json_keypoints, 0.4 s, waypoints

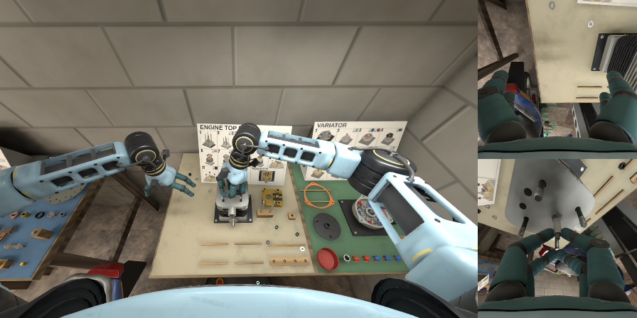R 381 38 1026, -22 27 -94, -82 -57 3, 6, tips 18 -11 130, 19 12 130, -19 4 128, -19 -7 128. L 398 246 1004, -1 0 -100, 0 -100 0, 112, tips 19 77 124, 19 -77 124, -19 -77 124, -19 77 125. Base. Head 0 52. Camera 130 1 1526, 62 0 -79, 0 -100 0
{"right": {"points": [406.8, 6.2, 1138.4, 391.6, 45.7, 1025.4, 369.9, 30.6, 1026.1], "thumb": [18.4, -10.8, 129.8], "index": [18.6, 11.8, 130.4], "middle": [-18.6, 4.0, 127.7], "ring": [-18.6, -7.0, 127.6]}, "left": {"points": [399.3, 245.7, 1124.3, 398.0, 179.9, 1004.3, 398.5, 311.6, 1004.3], "thumb": [18.7, 77.1, 124.4], "index": [18.6, -76.8, 124.3], "middle": [-18.6, -77.1, 124.4], "ring": [-18.6, 77.1, 124.5]}, "base": [0.0, 0.0, 0.000], "head": [-0.001, 0.901]}

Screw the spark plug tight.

{"right": {"points": [377.7, -0.1, 1139.5, 405.2, 33.7, 1027.2, 387.9, 43.6, 1027.7], "thumb": [18.4, 2.9, 124.0], "index": [18.6, -9.3, 119.5], "middle": [-18.6, -9.7, 120.7], "ring": [-18.6, 6.1, 120.9]}, "left": {"points": [399.2, 245.4, 1124.2, 398.0, 179.7, 1004.1, 398.4, 311.4, 1004.3], "thumb": [18.6, 77.8, 123.8], "middle": [-18.6, -77.1, 124.2], "ring": [-18.6, 77.2, 124.4]}, "base": [0.1, 0.0, 0.000]}
